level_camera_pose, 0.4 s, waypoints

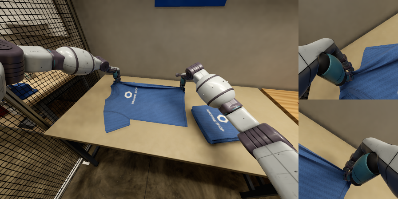R 283 494 713, 1 100 8, 17 -8 98, 0, tips 21 45 154, 29 65 155, 7 63 154. L -293 492 818, 2 100 8, -17 9 -98, 0, tips 22 -45 154, 32 -64 155, 6 -63 154. Base. Head 10 42. Camera 601, 0 67 74, 100 0 0
R571623428501600508517492598000t500500500i500500500m500500500 L427623454502600508483509402000t500500500i500500500m500500500 B500500500 E500500

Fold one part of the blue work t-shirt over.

R570612429503599515517484597001t504535485i499474488m500490495 L426611455503599515483516403000t504465485i496525489m500509496
